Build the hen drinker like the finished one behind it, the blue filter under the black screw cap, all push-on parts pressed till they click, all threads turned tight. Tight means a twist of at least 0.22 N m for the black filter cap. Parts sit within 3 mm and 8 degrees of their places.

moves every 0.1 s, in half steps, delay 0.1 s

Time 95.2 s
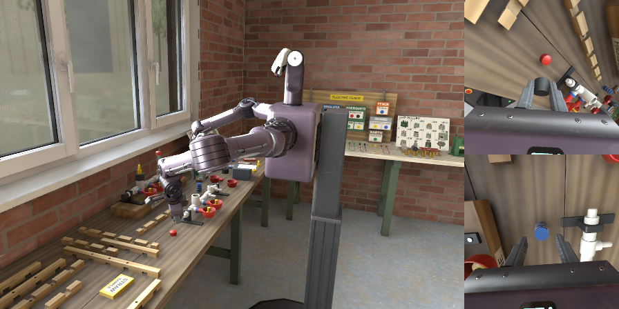C516 R457661675500600500595500468051e525559673 L447655543502588547478454586025e486561454

L461502478497572531500
L466502481497568528500e476500525
L474506485499560524500e478500526
L488510492500546518500e481498524
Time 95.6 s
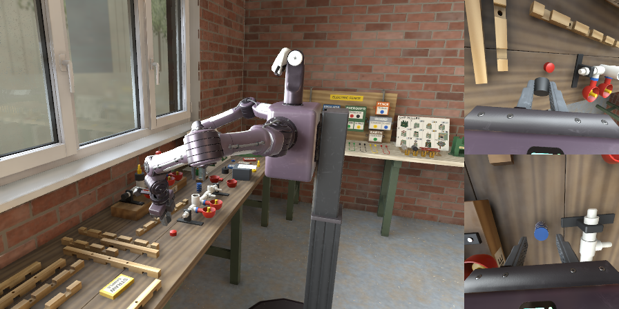C516 R457661675500600500595500468051e525559673 L438655538506590543536458583025e482559459

L497510497499530511500
L503506497499514506500
L502500499
hold
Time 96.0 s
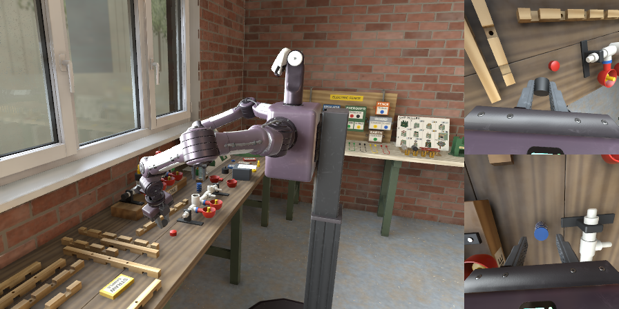C516 R457661675500600500595500468051e525559673 L436657537508591541559462571025e480559461

L503498500500500500500
R503502500
R504518502
R503534503
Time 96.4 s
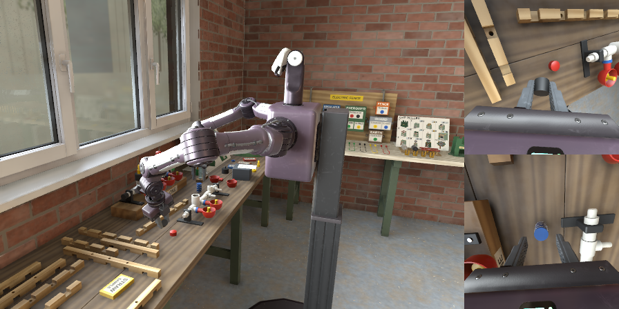C516 R457662675500600500595500468051e525559673 L436657537508591541560462571025e480559461

R501536502
R503528500498500501460
R504516499498500501460
R503506500501500502460 L503498500
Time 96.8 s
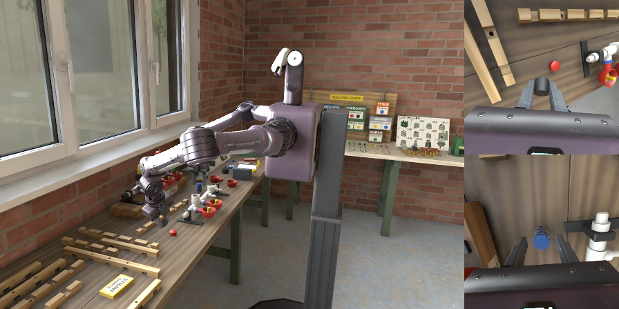C516 R457669675500600499595500468051e524564672 L436657537508591541559462571025e480559461

hold
R502500499500500500460
hold
hold
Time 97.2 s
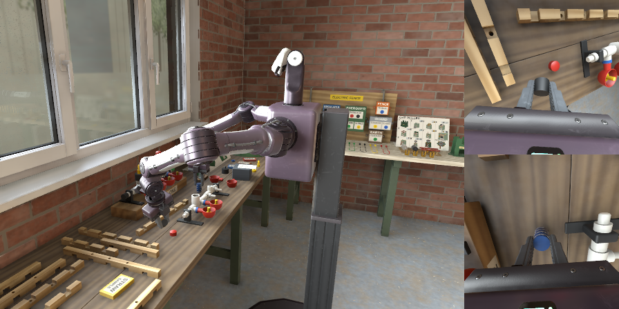C516 R457669675500600500595500468027e523564672 L436657537508591541559462571025e480559461

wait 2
R505468491
R505434478
R505412449
R507408421e501450494
